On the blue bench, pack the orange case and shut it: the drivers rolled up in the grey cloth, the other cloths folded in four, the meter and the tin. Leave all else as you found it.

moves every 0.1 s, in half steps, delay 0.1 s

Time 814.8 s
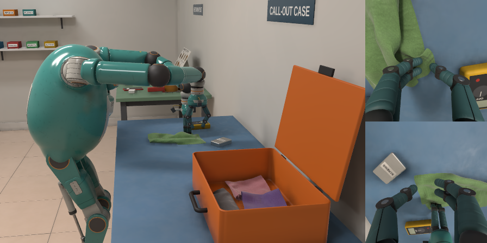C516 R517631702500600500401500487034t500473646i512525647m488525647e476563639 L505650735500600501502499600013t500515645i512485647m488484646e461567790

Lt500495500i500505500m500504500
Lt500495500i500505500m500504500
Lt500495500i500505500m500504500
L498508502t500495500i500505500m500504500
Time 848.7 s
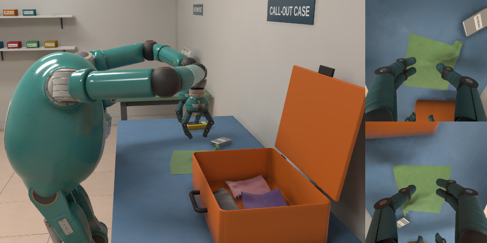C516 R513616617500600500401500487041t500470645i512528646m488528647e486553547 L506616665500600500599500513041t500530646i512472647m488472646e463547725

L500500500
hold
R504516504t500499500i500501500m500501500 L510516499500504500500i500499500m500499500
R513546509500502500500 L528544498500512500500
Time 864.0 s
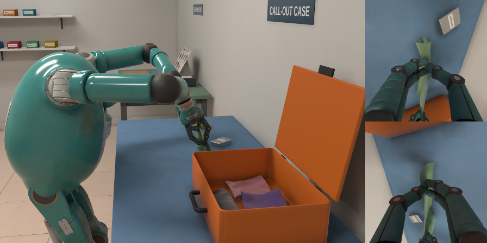C516 R518625621542591505410543488000t500494646i512505647m488506647e485558544 L513624665541591506590458512000t500508645i512496646m488497647e461551729

R470512496 L470512496
R470512496 L470512496
R470514496 L470516496500500500500
R472516496 L472516496
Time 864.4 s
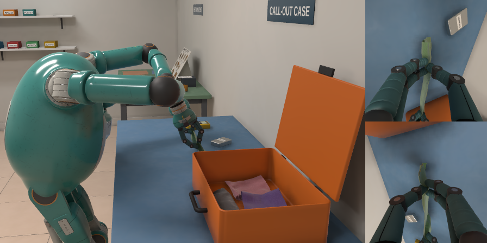C516 R511627620542591505410542488000t500494646i512505647m488506647e485559543 L506627665541591506590458512000t500508645i512496646m488497647e461551730

R470518496 L470518496
R470520496 L470518496
R470520496 L470518496
R470520496e500508500 L470520494
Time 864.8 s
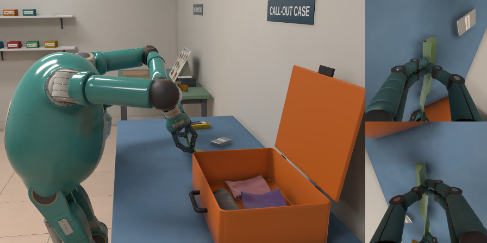C516 R505631619542591505410542488000t500494646i512505647m488506647e485562543 L499631664541591506590458512000t500508645i512496646m488497647e461554730

R472520496e500508502 L470520494
R472520496e500512502 L472520496
R472522496 L474522498
R474522496 L474524496
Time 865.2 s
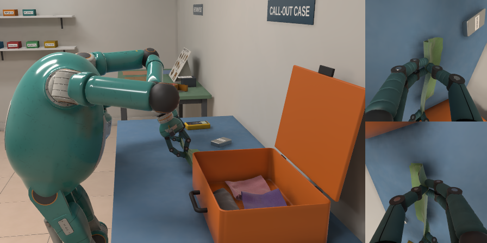C516 R498636618542591505410542488000t500494646i512505647m488506647e485564543 L493635663541591506590458512000t500508645i512496646m488497647e461557730

R476522497 L474522496e504512494
R474522496 L472522496
R474522496 L474520496
R478516497 L480518497
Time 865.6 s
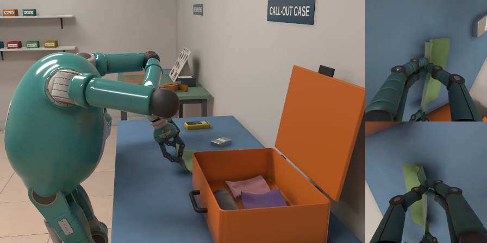C516 R492641618542591505410542488000t500494646i512505647m488506647e485569543 L487640662541591506590458512000t500508645i512496646m488497647e462560729

R484514497 L484514497
R486512497 L486512499
R486512499 L486512499
R486512499 L486512497
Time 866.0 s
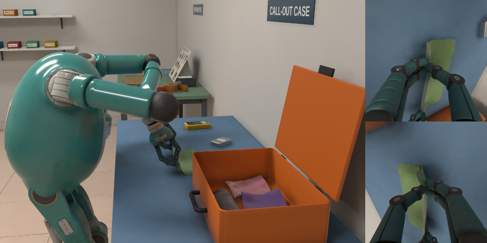C516 R489644617542591505410542488000t500494646i512505647m488506647e484572544 L484643662541591506590458512000t500508645i512496646m488497647e462563728

R486512497 L486512497
R486512497 L486510499
R488510499 L488510499
R490508499 L490510499
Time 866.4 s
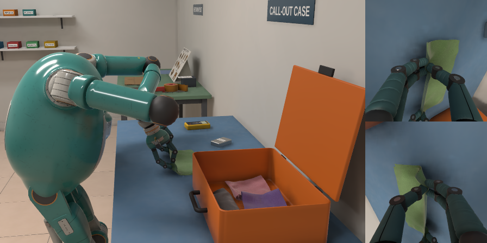C516 R486646617542591505410542488000t500494646i512505647m488506647e484574544 L480646661541591506590458512000t500508645i512496646m488497647e462566728

R490508497 L490508499
Re500500504 L494504498
R498502500
L500502500
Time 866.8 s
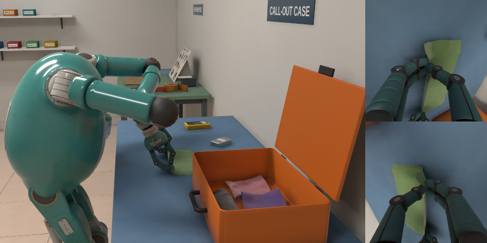C516 R484647616542591505410542488000t500494646i512505647m488506647e484576545 L479647661541591506590458512000t500508645i512496646m488497647e462568727

hold
hold
R498500500t500523487 L498498500
R496500500t500516491i500489494m500488494 L496498500t500485491i500510494m500510494
R494500498t500500497i500503498m500502498 L492498500t500500497i500496498m500495498
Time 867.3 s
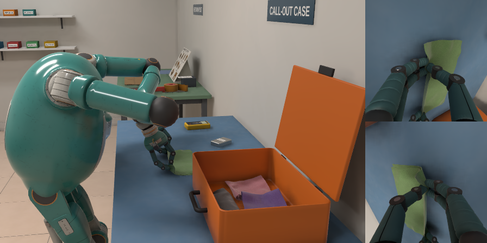C516 R484648616542591505410542488000t500494646i512505647m488506647e484576545 L479647661541591506590458512000t500508645i512496646m488497647e462568727

R492498498t500485499i500515500m500514500 L490500499t500513500i500483500m500483500
R490498497t500481500i500518500m500517500 L492498498t500516501i500481501m500480501e502496494
R490498499i500516501m500515501 L492498500t500515501m500483501e502494494
R492498500t500492500i500508500m500508500 L492498500t500507500m500492500
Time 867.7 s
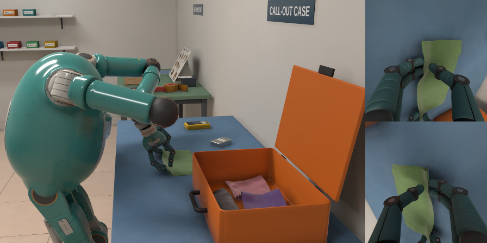C516 R482647616542591505410542488015t500483645i512516646m488516646e484576545 L477647661541591506590458512015t500517645i512484646m488485646e463568727

R492498500t500498500i500502500m500502500 L490498499t500502500i500498500
R490498499 L490496497
R490498499 L492498498
R492498500 L494498500
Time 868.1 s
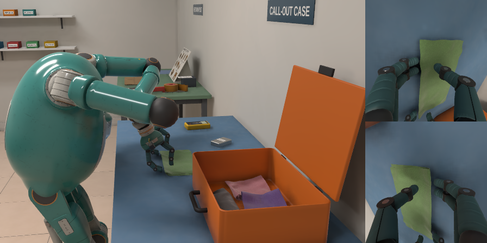C516 R480647616542591505410542488031t500476645i512523646m488523646e484576545 L475646660541591506590458512030t500524645i512477647m488477646e463568726

R494496500 L494498500
R494496500 L494496500
R496494500 L494494500
R498496500
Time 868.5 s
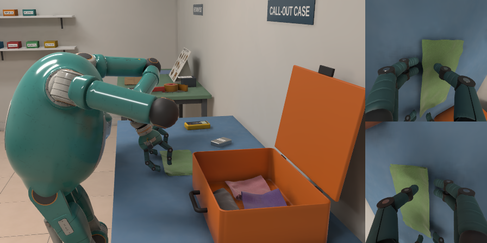C516 R479646616542591505410542488030t500476645i512523646m488523646e484576545 L473646660541591506590458512030t500524645i512477647m488477646e463568726

hold
hold
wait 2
L500498500
hold
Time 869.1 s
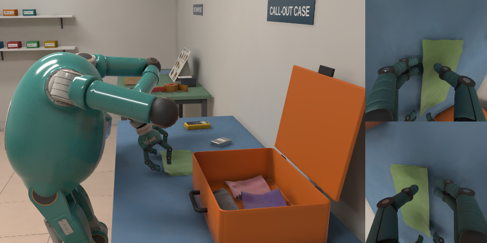C516 R479646616542591505410542488030t500476645i512523646m488523646e484576545 L473645660541591506590458512030t500524645i512477647m488477646e463568726

hold
hold
R496486500500500504500 L498486498500500504500
R494472500500500508500 L496472498500500508500
R494466500499500510500 L494468498497500510500
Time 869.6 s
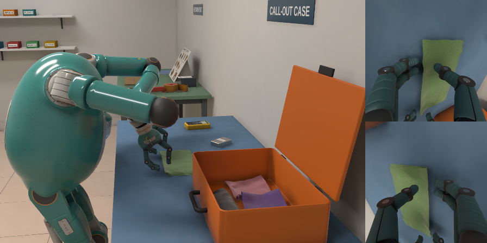C516 R478645616541591505410541488030t500476645i512523646m488523646e484576545 L473644660540591506591459512030t500524645i512477647m488477646e463566726

R496468502497498512500e504464498 L496470500497500512500
R502468506495488514500 L505468512497502512500
R511468511493478514500 L513470525495502512500
R515468513493474512500 L514470529493502514500
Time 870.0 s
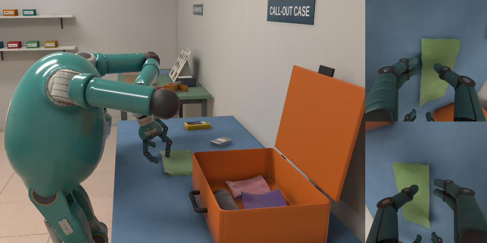C516 R477637616533594505407533484030t500476645i512523646m488523646e485568544 L472637661533594504594467513030t500524645i512477647m488477646e461560730

R515468513493474512500 L516470529493500514500e470462540
R515468513491474513500 L516470529493500514500e468464536
R513470513491474513500 L516470527493502514500e468470532
R513468515493474514500 L516468529493502512500
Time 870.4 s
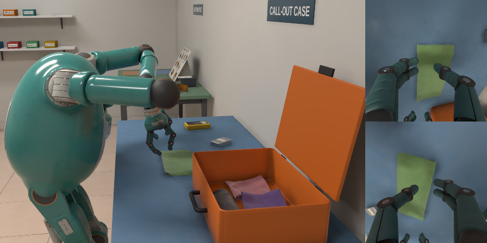C516 R480631619522597504410523464030t500476645i512523646m488523646e485561544 L475630667523597499597478514030t500524645i512477647m488477646e454552739

R513470513493474514500 L514472529495502514500
R515468513493474512500 L516470529495500514500
R515472513493472512500 L516472527493500512500
R515482515494472508500 L511484525492502508500
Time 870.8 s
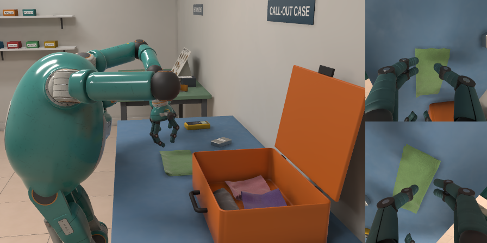C516 R483624622512599503417512445030t500476645i512523646m488523646e486555546 L479624673513599494598488513030t500524645i512477647m488477646e448547745

R513494519496470504500 L507494524492500504500
R513500519498470502500 L505500524494500502500
R515500517500470502500 L505500522494500502500
R515500517500470502500 L505500520492500502500
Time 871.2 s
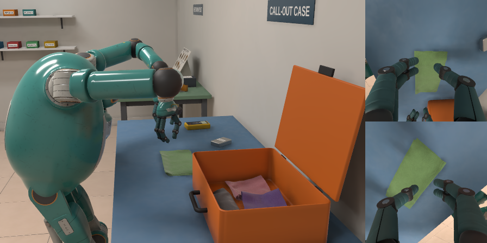C516 R486621626508600501431506428030t500476645i512523646m488523646e487554550 L481621679509599489599492513030t500524645i512477647m488477646e442547750

R515500519498470502500e503496518 L505502522492500502500
R515500519498470502500e505494520 L505500522492500502500
R515500519498470502500 L505500522492500502500
R513502517498470504500 L505502522492500502500
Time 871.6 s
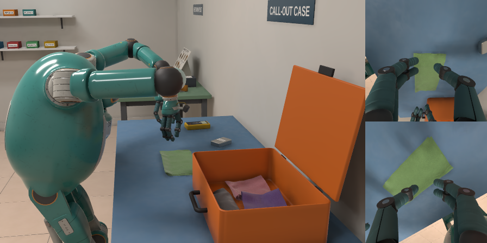C516 R490621630506600502450505414030t500476645i512523646m488523646e488554554 L482621683508598483599494514030t500524645i512477647m488477646e436547754

R515496519500470502500 L507498522494502500500
R515500519500470502500 L505500522494500502500
R515500519498470502500 L505502522492500502500
R515500519498470502500 L505500522492500502500
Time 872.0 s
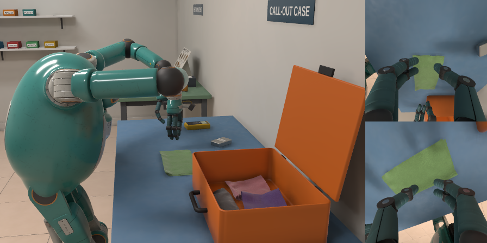C516 R493621634503600502471503404030t500476645i512523646m488523646e489555558 L483621688507597477599496514030t500524645i512477647m488477646e432548757

R515500519500470502500 L505500522492500502500
R515500517500470502500 L505500522492500502500
R513500519498470502500 L505500520492502502500
R513500519498470502500 L505500522492502502500
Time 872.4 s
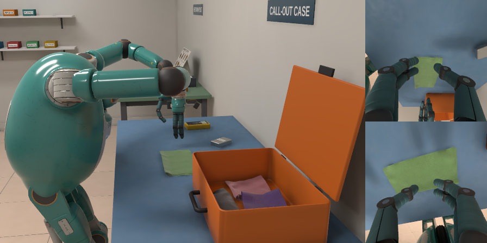C516 R496622638501600502494502400030t500476645i512523646m488523646e489555562 L484621693506596471599498514030t500524645i512477647m488477646e427548759

R513500517498472502500 L505502520494500502500
R509500511500484500500 L503500512496500500500
R502500504500494500500
R500500498
